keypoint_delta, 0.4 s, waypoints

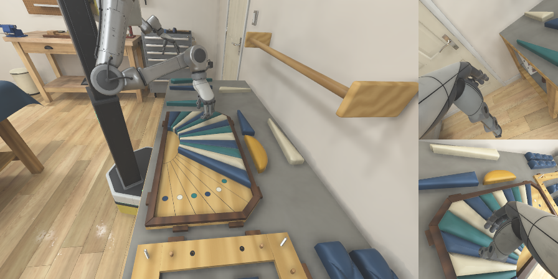R -10 390 730, -21 94 26, 60 33 -73, 44, tips 14 21 134, 25 81 135, 7 81 135, -12 82 131. L -299 323 1556, 0 100 0, -98 0 -19, 104, tips 9 10 133, 25 -112 135, 6 -113 135, -11 -113 131. Base. Camera 1296, 3 61 79, 100 -5 0

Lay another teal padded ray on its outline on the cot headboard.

R478500642465507438513502487t500500500i500500500m500501500r500499500 L500500500 B500500500
